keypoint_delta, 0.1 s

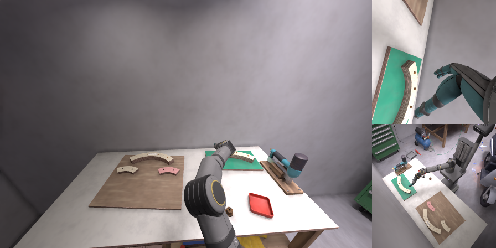R 235 504 640, 58 71 41, -58 0 81, 81, tips 12 -11 103, 18 89 104, 4 89 105. Base. Camera 670, 0 44 90, 100 0 0

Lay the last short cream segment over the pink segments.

done
